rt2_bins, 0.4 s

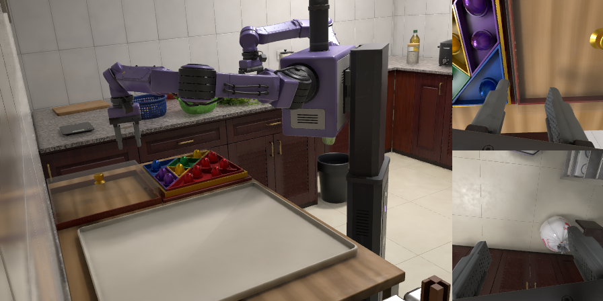R 400 -245 200, 0 0 -100, 36 93 0, 94. L 558 389 142, 0 -1 -100, 78 63 -1, 46. Base. Camera -301 1374 502, 44 -84 -31, -89 -44 -8

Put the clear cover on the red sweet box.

0 128 128 128 128 128 128 0 144 189 115 129 128 159 131 128 128 128
